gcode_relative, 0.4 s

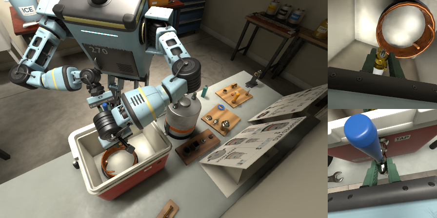R 389 88 913, 49 47 -73, 71 -71 2, 21. L 500 196 921, -24 -2 -97, 71 -69 -16, 28. Base. Camera 799 401 1542, -64 -8 -76, -19 98 6

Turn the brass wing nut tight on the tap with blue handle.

T1 G91 G1 X0.0 Y0.0 Z0.0 A0.0 B0.0 C0.0 S0.4
T2 G91 G1 X-1.7 Y0.1 Z-0.7 A-10.7 B-10.6 C0.2 S24.8
